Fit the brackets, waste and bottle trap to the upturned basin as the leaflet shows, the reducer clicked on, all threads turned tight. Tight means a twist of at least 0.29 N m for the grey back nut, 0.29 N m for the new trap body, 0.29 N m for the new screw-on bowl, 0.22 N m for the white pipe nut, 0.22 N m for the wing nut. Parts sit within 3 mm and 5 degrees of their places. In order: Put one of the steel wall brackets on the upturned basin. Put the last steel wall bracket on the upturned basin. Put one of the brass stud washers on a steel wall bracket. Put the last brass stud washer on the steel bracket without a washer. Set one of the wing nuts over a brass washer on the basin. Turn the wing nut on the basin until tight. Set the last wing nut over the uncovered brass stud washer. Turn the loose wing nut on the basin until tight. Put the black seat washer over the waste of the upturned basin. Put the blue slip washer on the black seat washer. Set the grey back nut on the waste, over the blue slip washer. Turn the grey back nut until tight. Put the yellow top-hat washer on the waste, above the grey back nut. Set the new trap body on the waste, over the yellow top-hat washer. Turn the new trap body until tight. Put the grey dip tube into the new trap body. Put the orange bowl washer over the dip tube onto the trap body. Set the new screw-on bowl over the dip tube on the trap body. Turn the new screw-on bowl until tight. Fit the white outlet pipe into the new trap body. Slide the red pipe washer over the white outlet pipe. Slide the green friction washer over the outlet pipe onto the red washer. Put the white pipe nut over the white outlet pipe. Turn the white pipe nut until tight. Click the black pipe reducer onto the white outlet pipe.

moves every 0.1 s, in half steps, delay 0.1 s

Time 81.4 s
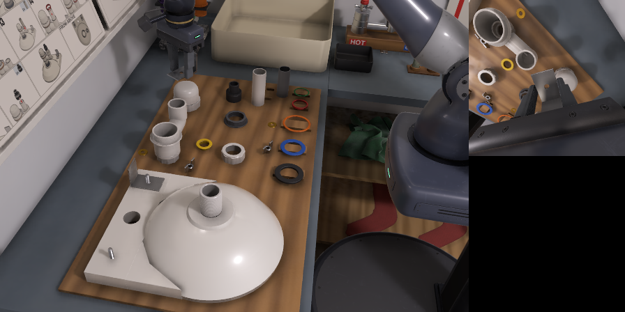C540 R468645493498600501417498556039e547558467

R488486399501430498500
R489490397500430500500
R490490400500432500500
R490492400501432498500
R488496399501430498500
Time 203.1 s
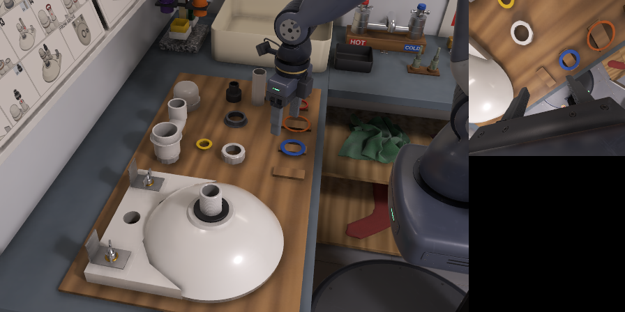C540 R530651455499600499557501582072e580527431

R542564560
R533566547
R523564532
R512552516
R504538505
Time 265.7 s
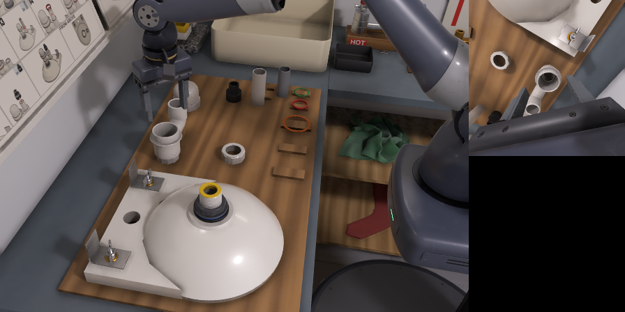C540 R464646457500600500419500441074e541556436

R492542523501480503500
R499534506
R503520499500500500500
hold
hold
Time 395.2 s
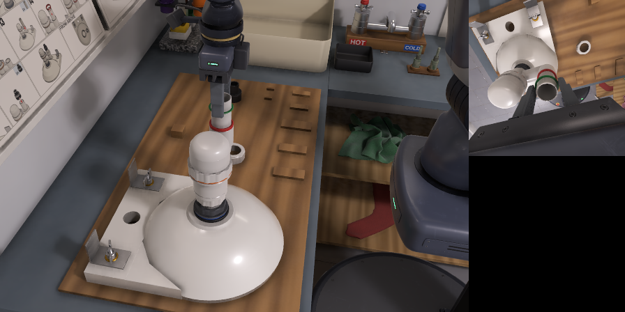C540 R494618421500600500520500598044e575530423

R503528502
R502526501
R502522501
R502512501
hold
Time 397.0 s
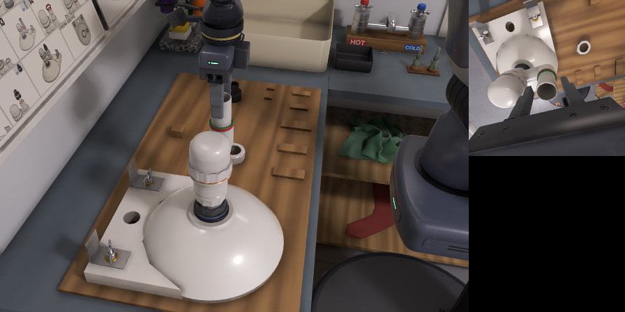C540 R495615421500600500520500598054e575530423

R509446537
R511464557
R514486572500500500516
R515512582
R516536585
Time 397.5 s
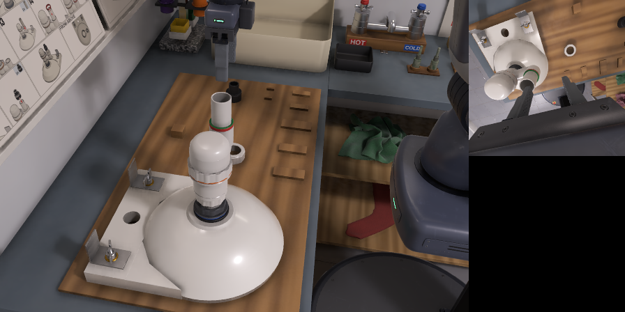C540 R497605435500600500520500598062e579528427

R514558577
R512572564
R511582554
R509586544
R507592536
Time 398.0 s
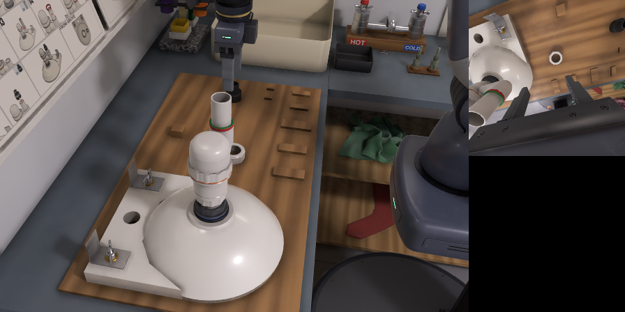C540 R500626454500600499520501598070e574531435

R507594529
R506596522
R506596517
R504596514
R503598511
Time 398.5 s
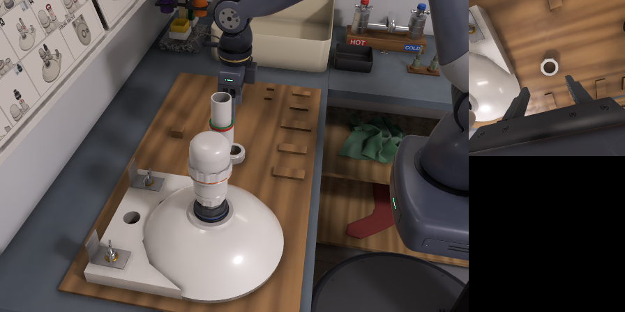C540 R501653460500600500520500598070e562539441

R502586505
R502572501
R502556501
R502538501
R502518501
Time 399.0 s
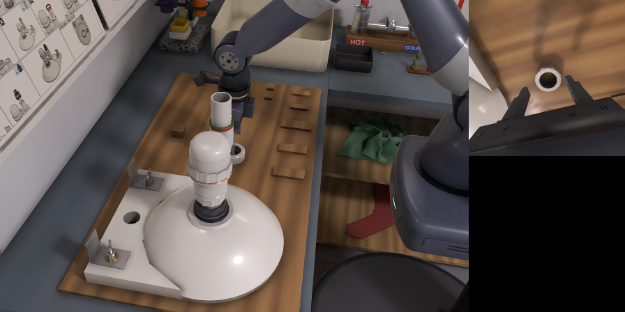C540 R501671461500600500520500598070e554547444

hold
hold
hold
R502512501
R502524504
R502528504
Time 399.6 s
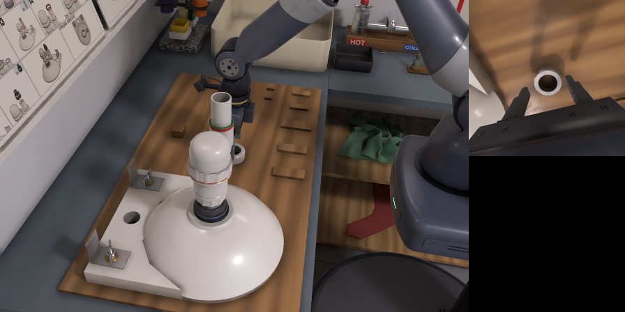C540 R501675461500600500520500598070e551550445

R503526502
R502516501
R502508501
hold
hold
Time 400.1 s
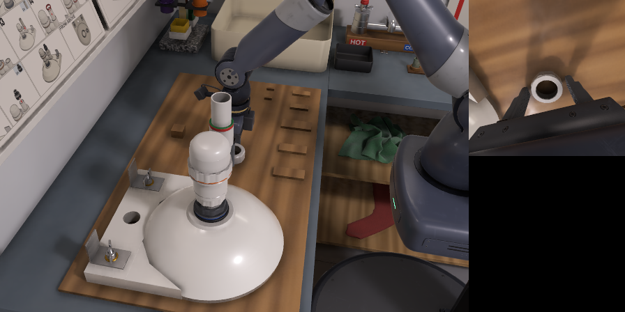C540 R501679462500600500520500598070e549552446

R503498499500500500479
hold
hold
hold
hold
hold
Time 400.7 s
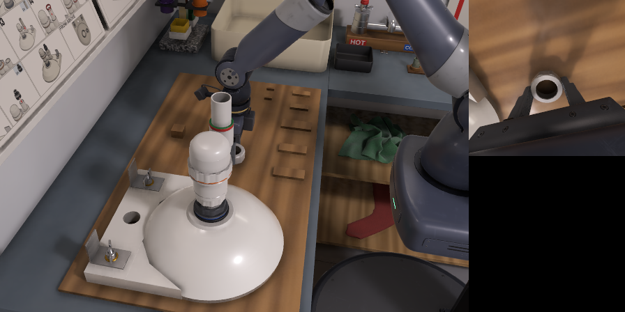C540 R501679462500600500520500598054e549552446

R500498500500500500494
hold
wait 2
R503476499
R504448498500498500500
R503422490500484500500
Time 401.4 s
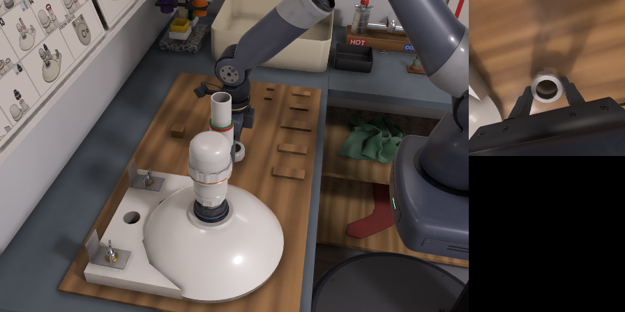C540 R501676461500600500520500598054e550551446

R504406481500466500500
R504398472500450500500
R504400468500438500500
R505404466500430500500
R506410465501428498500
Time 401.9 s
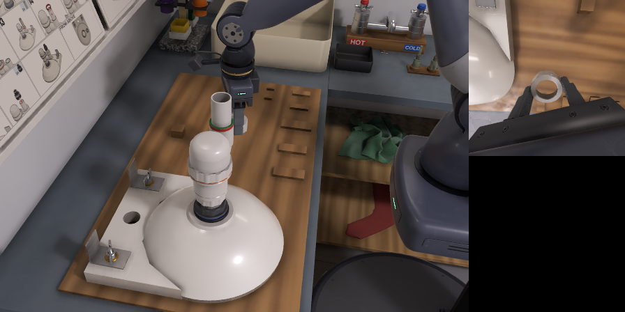C540 R502650455500600500478500597055e563538439

R506414465501426498500
R505418464498426499500
R505424464498426499500
R505428464500426500500
R505430464500426500500
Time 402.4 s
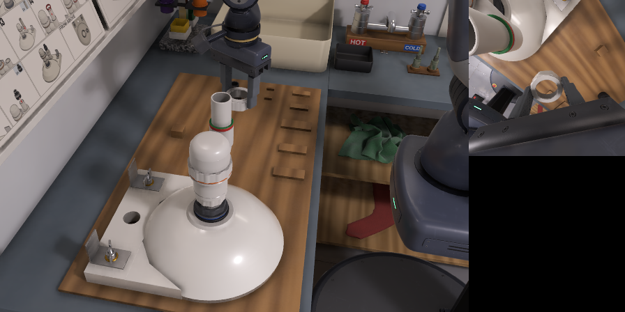C540 R503626444500600500416500554054e578528431

R506434465500426500500
R506438465500424500500
R506440465498426499500
R505444464499426497500
R505448464500426500500
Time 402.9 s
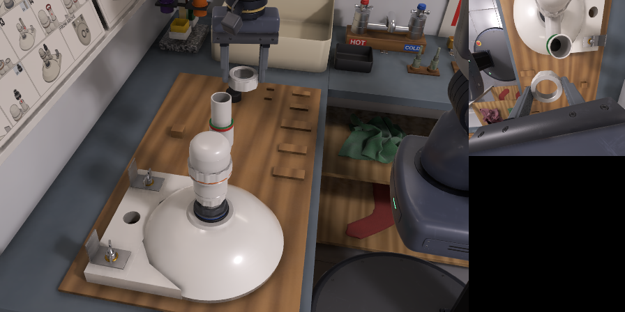C540 R505609434500600500401500486054e585525427

R505452464500426500500
R506456465500426500500
R506464465500426500500
R505476466498430499500
R504496472498450499500
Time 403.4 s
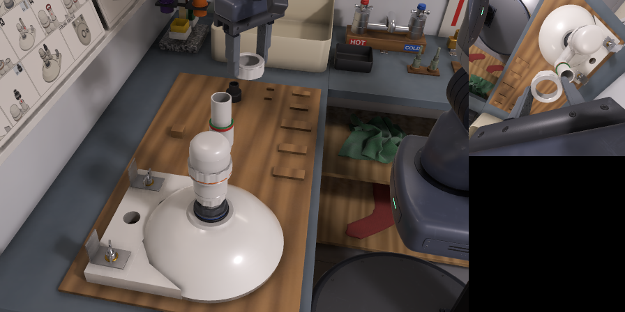C540 R506598423500600500433500426054e589524424

R502516480500472500500
R503530490
R502534497500498500500
R502522501
hold
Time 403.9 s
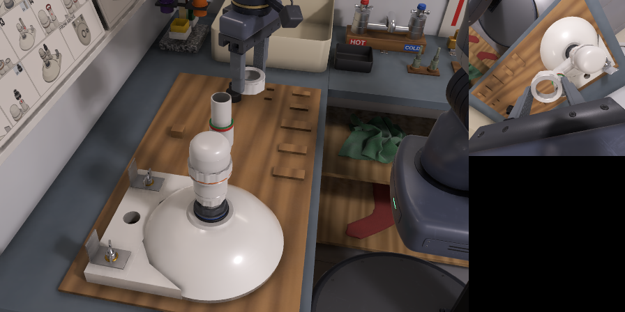C540 R506604420500600500443500418054e589524424

hold
hold
R483498502
R462498502
R452500503
R454502504
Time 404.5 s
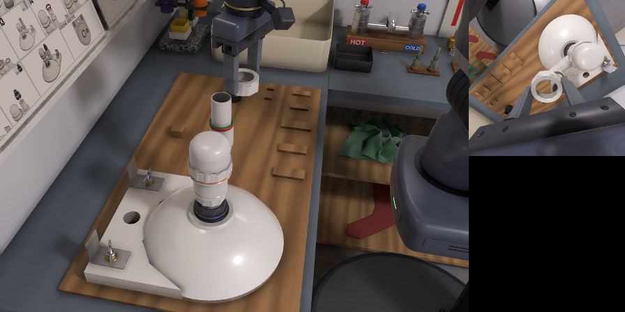C540 R502604421500600500442500418054e585526424

R469512503
R483524502
R493532501
R499534502
R502528501
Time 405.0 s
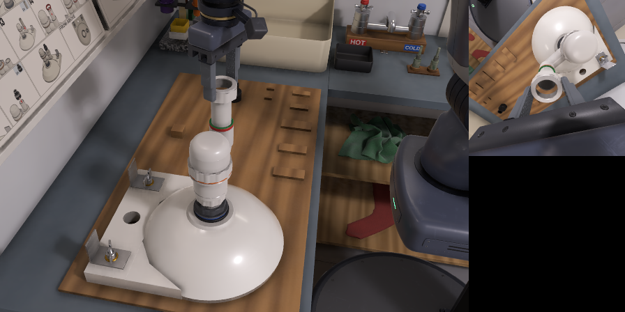C540 R494609421500600500442500418054e576529423

R502518501
R502512501
R502510501
hold
R503500502
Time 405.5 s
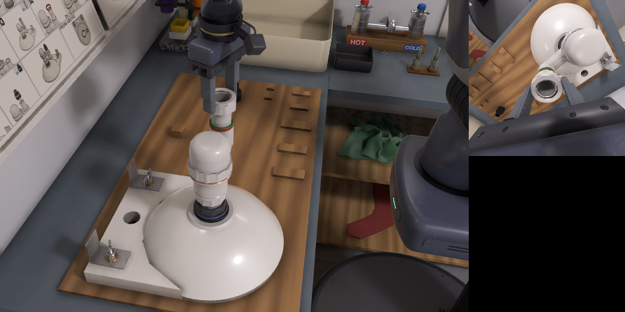C540 R494615421500600500442500418054e575530423

R502500501
hold
R502500501
R502510501
R502522501
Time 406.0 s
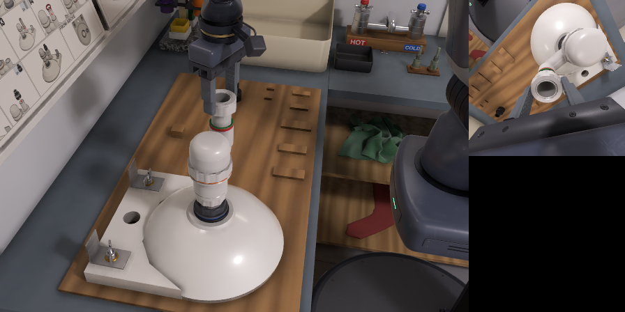C540 R494616421500600500442500418054e575530423

R502530501
R502530501
R502528501
R502526501
R502520501
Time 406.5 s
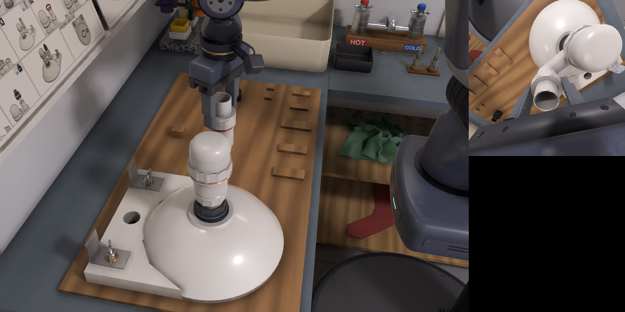C540 R494624421500600500442500418054e572531423

R502512501
hold
hold
R502502501
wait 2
R502500501500546500500
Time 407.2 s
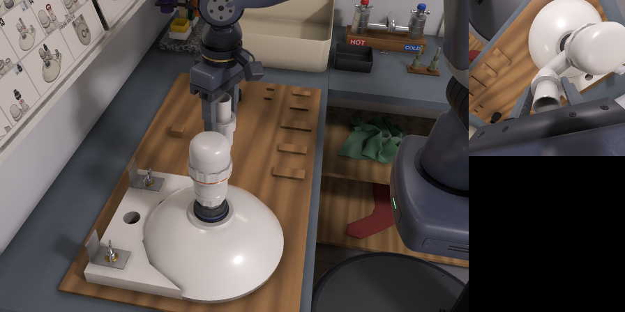C540 R494626421500600500442500418054e571531423

R502500501500592500500
R503498499499610502500
R503498499499612502500
R503498499499612502500
R503498499499612502500
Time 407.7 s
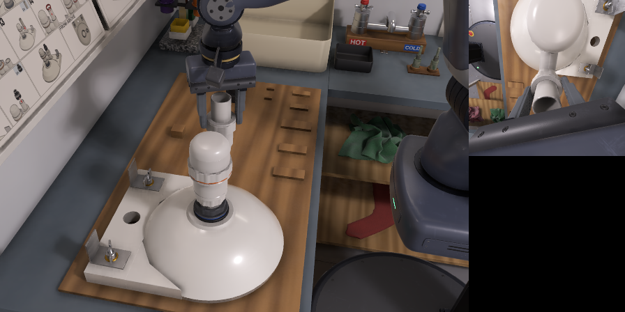C540 R494626421500600500400500500054e571531423

R503498499499612502500
R503498499501610503500
R503498499501610503500
R501498498501610503500
R501498498501612503500
